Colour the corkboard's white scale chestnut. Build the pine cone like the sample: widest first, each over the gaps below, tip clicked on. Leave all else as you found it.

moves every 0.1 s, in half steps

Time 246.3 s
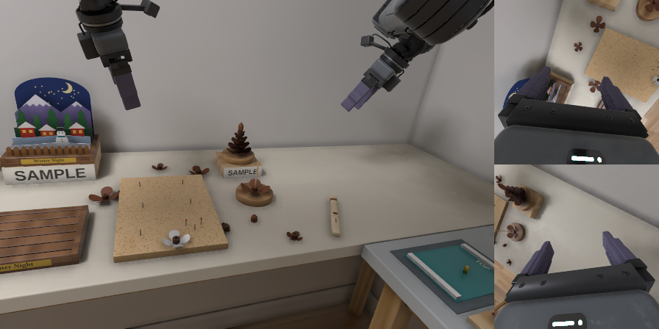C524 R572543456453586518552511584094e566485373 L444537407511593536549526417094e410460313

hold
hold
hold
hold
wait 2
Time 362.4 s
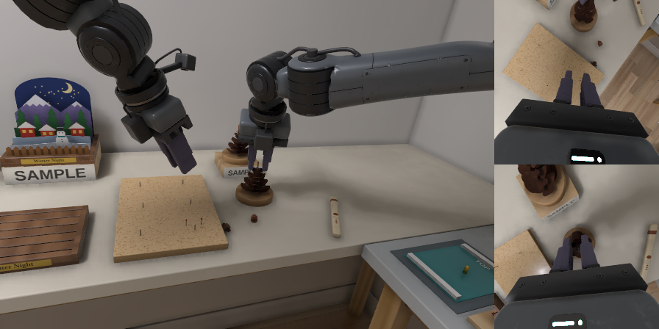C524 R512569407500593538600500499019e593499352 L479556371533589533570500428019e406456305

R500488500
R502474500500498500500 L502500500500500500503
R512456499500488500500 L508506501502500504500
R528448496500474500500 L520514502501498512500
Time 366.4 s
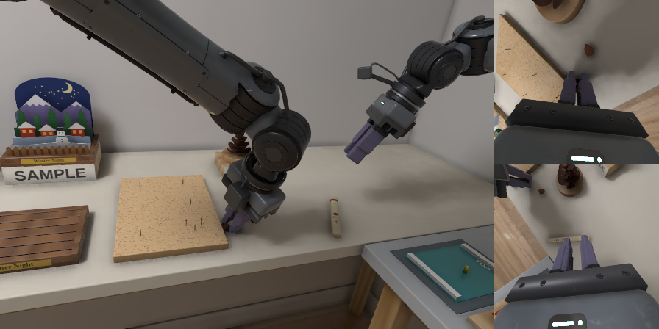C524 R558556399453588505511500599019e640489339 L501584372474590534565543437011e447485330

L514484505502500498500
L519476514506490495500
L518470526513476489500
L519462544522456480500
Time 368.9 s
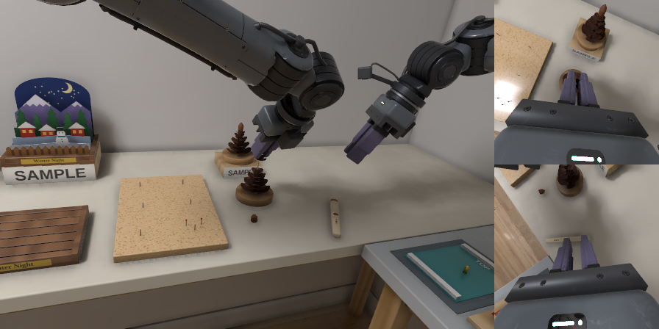C524 R558556399453588505511500599019e640489339 L512560404470579554587500549011e454484335

L495504512
L495504508
L498506502
L500508500
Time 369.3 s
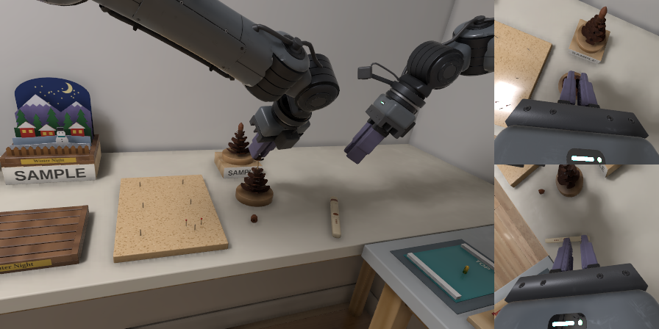C524 R558556399453588505511500599019e640489339 L511561406470579554587500549011e454484335

L502508500
L500506500
L500506500
hold
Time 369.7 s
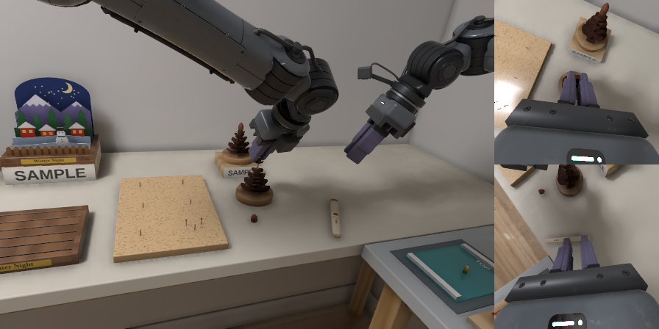C524 R558556399453588505511500599019e640489339 L511563406470579554587500549011e455484336

hold
hold
R498500500500500506500 L500506500
R496498500501500516500e504500478 L500514500
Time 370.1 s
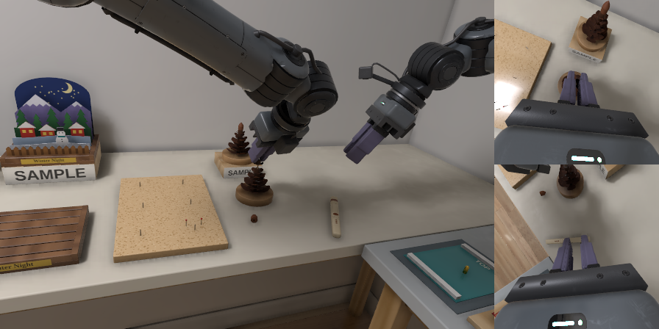C524 R558556399450587505511500599019e640489339 L511564406470579554587500549011e455485336

R496498500504500526500 L500514498
R494496498505500535500e518492471 L500512498500500500508
R494494500504500530500e521488484
R498496502502500520500
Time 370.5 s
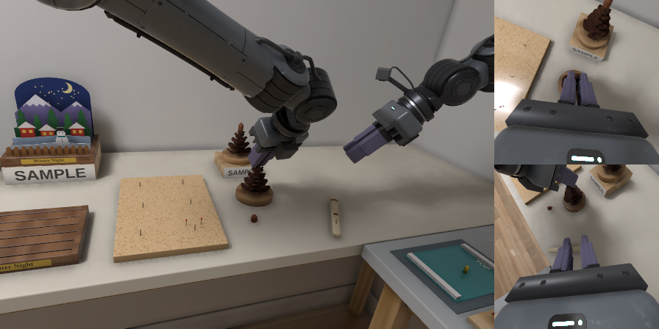C524 R557555399433574507510500599019e643487334 L511566406470579554587500549011e456485336

Re508492499
hold
hold
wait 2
L500498500
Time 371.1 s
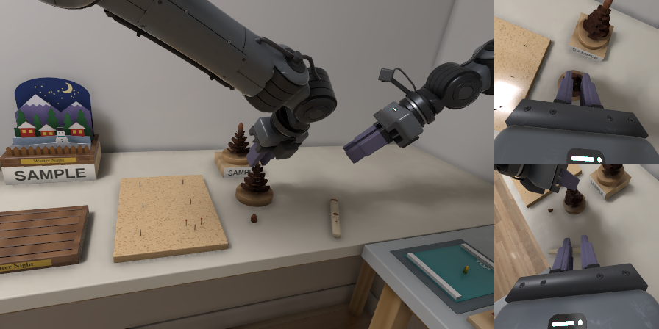C524 R557555399431572507510500599019e644486334 L511566406470579554587500549019e456485336

L500488500
L500478498498502500507
L501480484484510497500e485518463
L505492468469520491500e490538431
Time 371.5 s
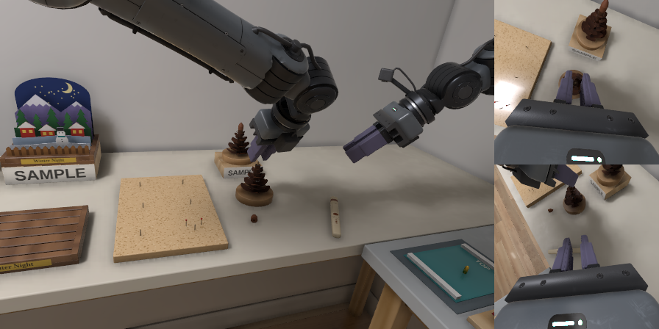C524 R557555399431572507510500599019e644486334 L512562404472582551589501546019e454486332

R500500498 L504518452457528488500e511548413
L502536446451534488500
L503546440445536486500
L501548438443536485500
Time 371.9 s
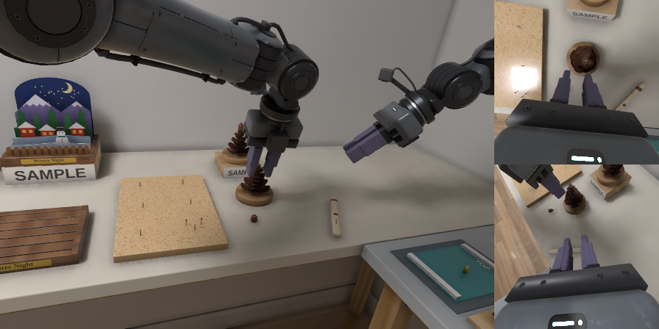C524 R557555399431572507510500599019e644486334 L512567394487595527597505525026e463497314

L501542444449532488500
L500534454459526489500
L500528472475516492500
L501524488490508497500
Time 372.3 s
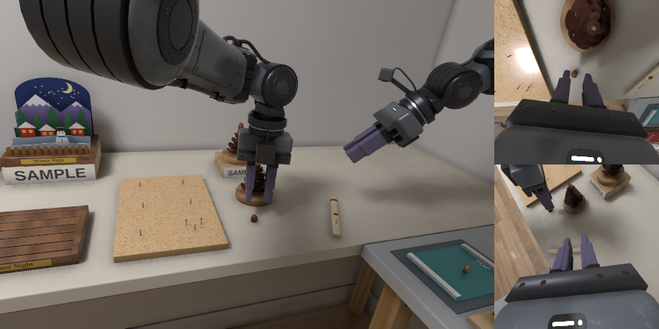C524 R557555399431572507510500599019e644486334 L513577383500600492600500501026e478499313

R500500500500500502500 L498514500
R500500500 L498506502
hold
hold
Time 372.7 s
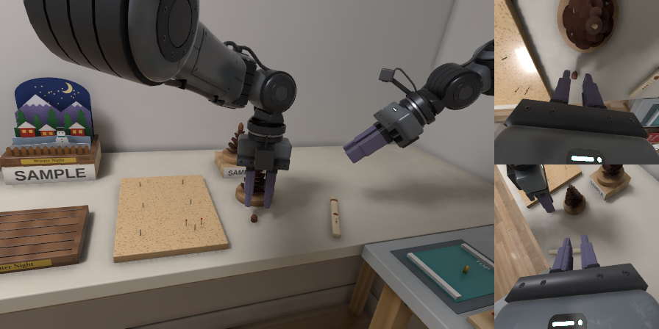C524 R557555399431572507510500599019e644486334 L513579382500600492600500500026e477498314

hold
L498510500
L496522498
L496526500
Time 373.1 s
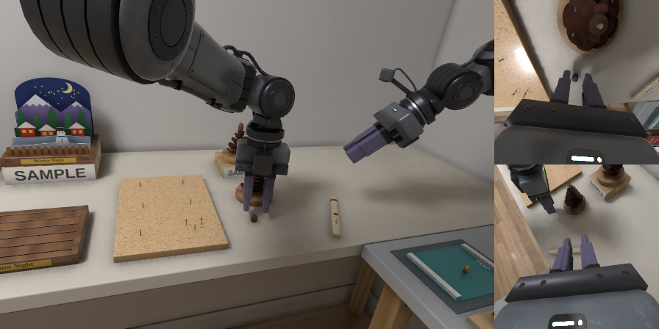C524 R557555399431572507510500599019e644486334 L512581382500600492600500500026e476498315

L498524500
L500520500
L498516500
L498510500
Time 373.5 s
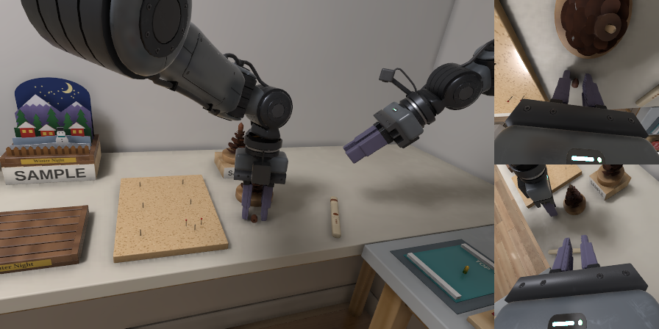C524 R557555399431572507510500599019e644486334 L512586382500600492600500500026e475497317

hold
hold
L500500500500502500474
hold
hold
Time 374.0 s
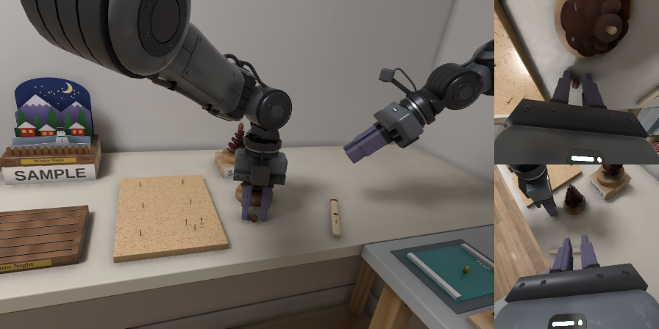C524 R557555399431572507510500599019e644486334 L512586382500600492600500499026e474497317

hold
L502500500
hold
hold
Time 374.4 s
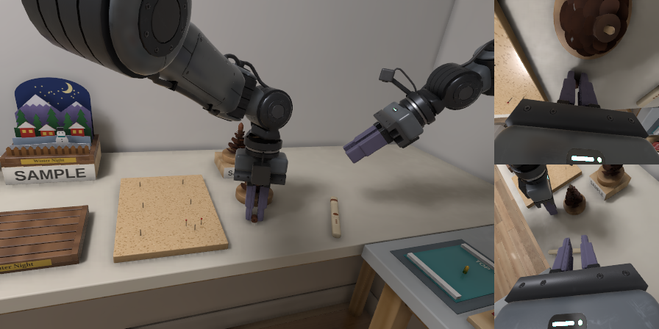C524 R557555399431572507510500599019e644486334 L512586382500600492600500499012e475497317

hold
L500488500
L500476500
L500464504508502499500
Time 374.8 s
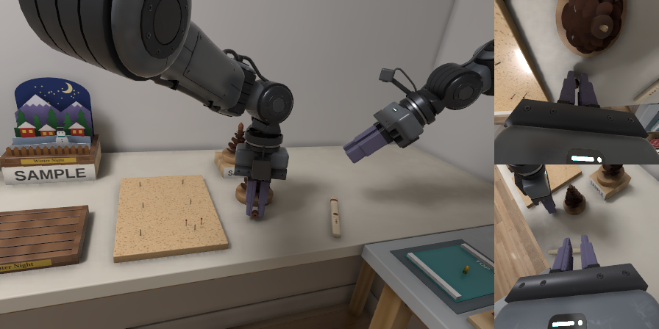C524 R557555399431572507510500599019e644486334 L512583382500600493600500499012e475498316

L501458510520504496500
L503464516537508491500e431504454
L508472523551512488500e393492459
L512476523557514485500e376476472
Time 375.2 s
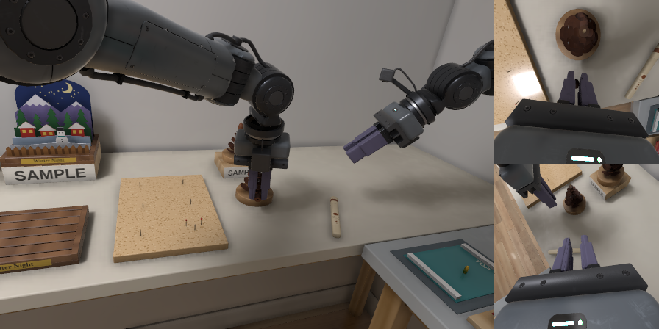C524 R557555399431572507510500599019e644486334 L513575386507597523599495491012e461498308

L514474525562516483500e385466485
L512472525562516483500e411466487
L510470523561514485500
L510468523563514485500
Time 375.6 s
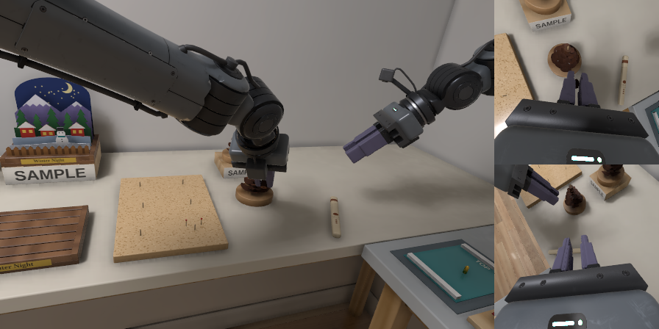C524 R557555399431572507510500599019e644486334 L516570391521580556597490478012e442491305

L510466523563514485500
L508464523563514485500
L506464521563514487500
L509464517561512487500
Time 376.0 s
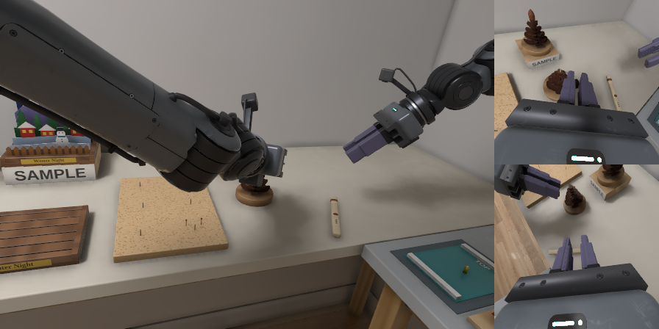C524 R557555399431572507510500599019e644486334 L518561396537538585593494463012e441492301

L509468513555512486500
L507476509543510489500
L505488506531506492500
L504502504516504495500
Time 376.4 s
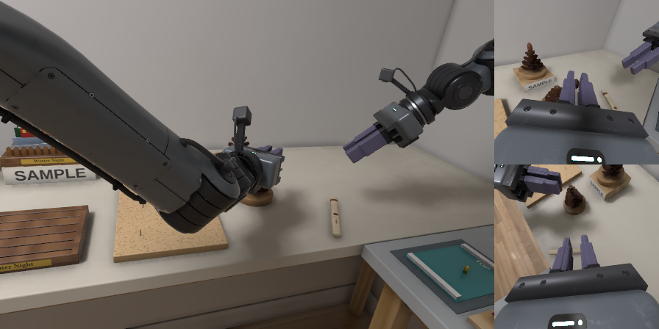C524 R557555399431572507510500599019e644486334 L520557397544512589590500456012e448495301

L502512502506502498500
L498510502
hold
hold
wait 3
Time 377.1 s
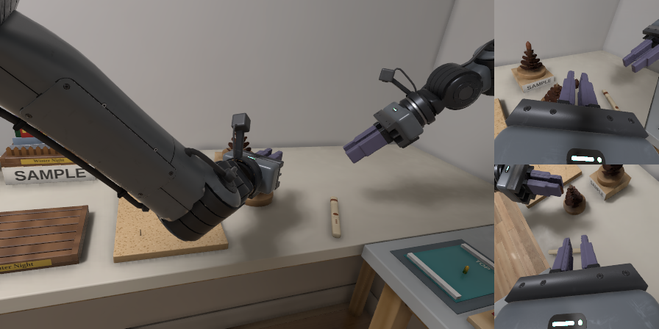C524 R557555399431572507510500599019e644486334 L520559398544509589589500455012e451496302

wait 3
L493502507
L485502515
L478502524
L474502526
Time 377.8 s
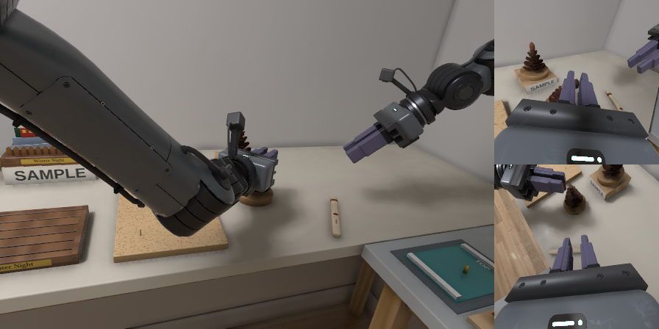C524 R557555399431572507510500599019e644486334 L517559401544509589589500455012e451496303

L478502524
L482504519
L491502509
L498504502
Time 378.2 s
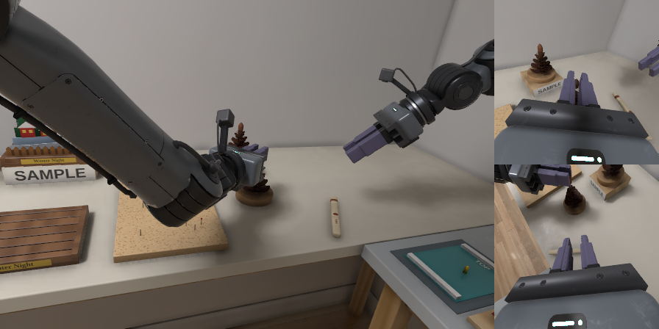C524 R557555399431572507510500599019e644486334 L513560405545509589589500455012e450495305

L500508500
L500510500
L500508500
L500508500
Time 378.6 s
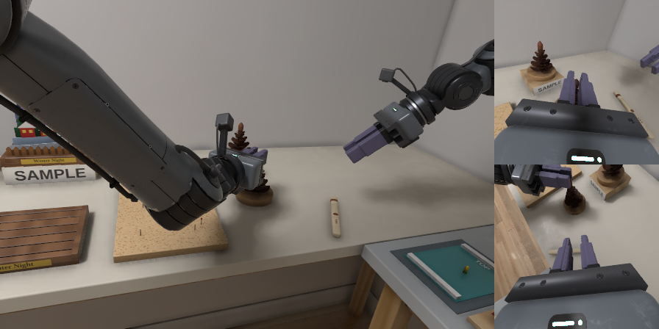C524 R557555399431572507510500599019e644486334 L513561405545509589589500455012e452496306

hold
hold
hold
L500504500
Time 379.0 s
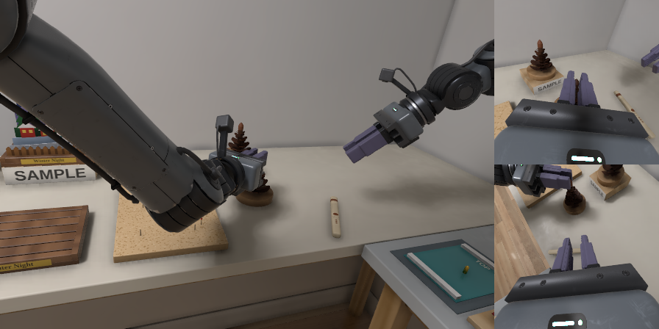C524 R557555399431572507510500599019e644486334 L513562405544509589589500455012e453496306

L500506500
L500508500
L500508500
hold
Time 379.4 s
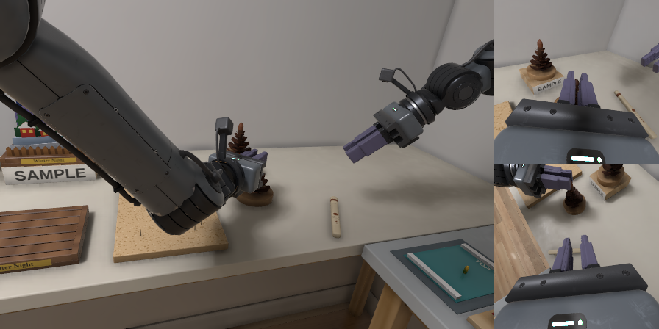C524 R557555399431572507510500599019e644486334 L513563405545508589589500455012e454496306

hold
L500512498
hold
L500512500
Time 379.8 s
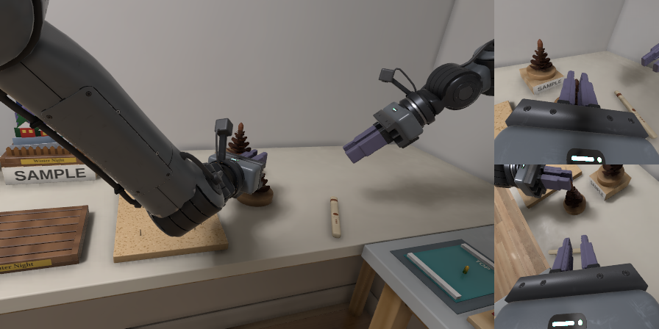C524 R557555399431572507510500599019e644486334 L513563405545507589589500455012e455496306

hold
hold
L500506500
L500502500496500502516
L500500500
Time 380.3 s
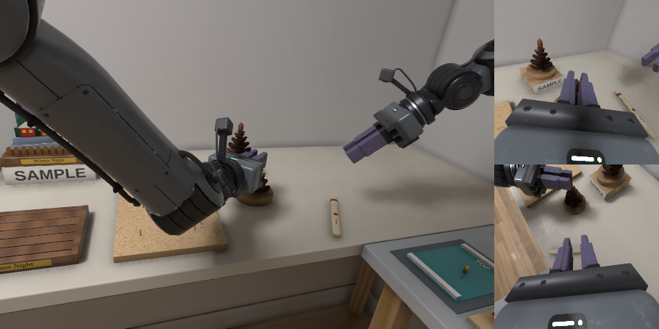C524 R557555399431572507510500599019e644486334 L513563405545508589589500455012e454496306

hold
hold
hold
hold
